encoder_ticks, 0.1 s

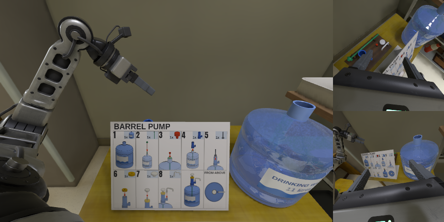R joints -13 69 54 138 -58 62 -7, 321 -217 1003, 52 79 -33, 81 -58 -11, 110. L joints 28 68 16 121 -91 96 9, 410 342 951, 61 -31 -73, -42 -91 3, 85. Torso joints 218. Base. Head 34 32. Camera 114 51 1112, 70 48 -53, 57 -82 0
1895,2830,2660,3614,1392,2758,1971,110,2367,2817,2229,3423,1009,3139,2145,85,218,0,0,2048,2440,2414

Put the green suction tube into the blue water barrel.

1895,2830,2660,3614,1391,2758,1970,110,2358,2839,2192,3392,974,3142,2199,82,218,0,0,2048,2439,2414
